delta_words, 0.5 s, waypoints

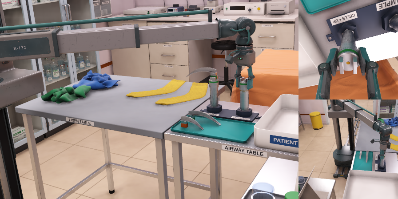R 343 472 1516, 0 100 0, -69 0 72, 36. Base. Camera 608, -2 32 95, 100 7 0

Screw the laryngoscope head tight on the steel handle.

R right 0 cw 42 close 10 B500500500
